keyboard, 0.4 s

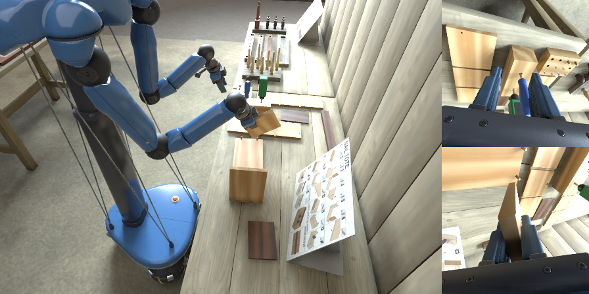R 129 763 933, 36 80 48, -27 -41 87, 20. L 9 798 1272, 35 92 17, 4 -20 98, 41. Base. Camera 993, 0 69 72, 100 1 0

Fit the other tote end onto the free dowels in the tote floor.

R> a8 f20 w72 k17 e11 j18 x20
